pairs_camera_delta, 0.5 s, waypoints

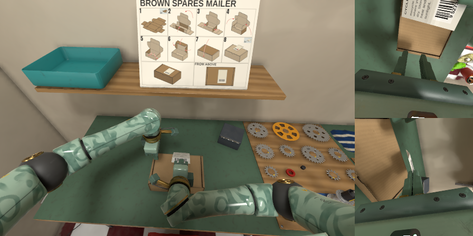R 16 181 596, 7 -27 96, 4 -96 -27, 0. L -90 155 646, 2 70 71, -8 71 -70, 28. Base. Head -6 45. Camera 737, 0 -70 -71

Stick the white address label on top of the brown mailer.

R: position x=+1 y=+30 z=+20 rotation rx=-0.5 ry=-1.1 rz=-0.4 grip=+1 | L: position x=+0 y=+0 z=+0 | base forward=+0 left=+0 turn_left=+0.0
